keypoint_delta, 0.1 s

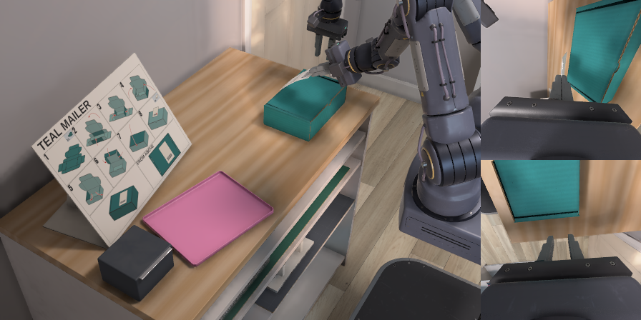R 252 917 1577, -3 100 2, -83 -3 55, 28. L 203 866 1393, -70 54 47, 45 84 -30, 0. Base. Camera 1040, 0 65 76, 100 0 0

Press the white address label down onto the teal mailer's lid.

R488501480 L527533519500502500496494503 B500500500
